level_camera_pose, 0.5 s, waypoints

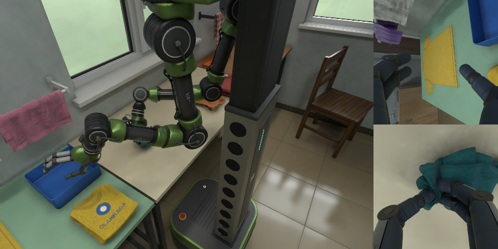R -257 775 862, -1 100 0, 26 1 97, 0, tips 0 -8 142, 12 9 144, -12 8 144. L -455 592 501, -86 44 -24, 37 88 29, 70, tips 0 44 146, 12 -44 147, -12 -43 147. Base. Camera 979, -2 62 78, 100 3 0
R436694466499600500526501597000t500500500i500500500m500500500 L386648375414544476537588529070t500500500i500500500m500500500 B500500500

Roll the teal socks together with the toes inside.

R436684467493599493532509594000t500513493i500488495m500488495
